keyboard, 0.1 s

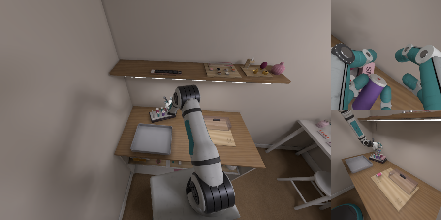R 59 789 835, 3 47 88, 96 23 -16, 54, tips 0 -35 147, 33 -11 147, 20 29 147, -20 28 146, -34 -11 146. Base. Camera 1822, 0 73 68, 100 0 0

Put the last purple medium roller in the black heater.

> a22 w7 i1 x3
